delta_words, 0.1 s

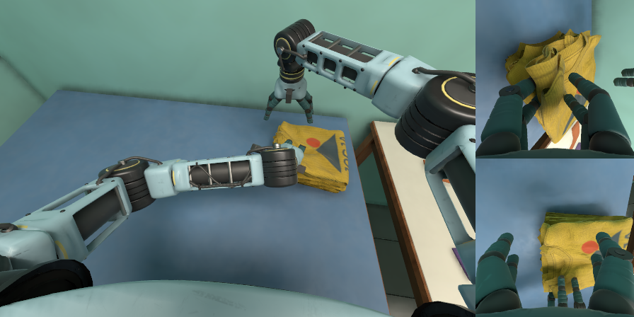R 157 438 461, 15 99 3, 96 -14 -24, 112, tips 19 -66 131, 19 66 131, -19 65 131, -19 -66 131. L 153 487 327, 34 73 59, 38 -68 63, 34, tips 18 28 137, 19 -22 136, -19 -24 135, -19 23 136. Base. Head 6 56. Camera 590, 0 83 56, 100 0 0

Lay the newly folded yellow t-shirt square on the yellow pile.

R right 0t500500500i500500501m500500500r500500500 L left 1 up 10 near 5 tipnear 1 open 78t500541493i500453494m500453493r500549493
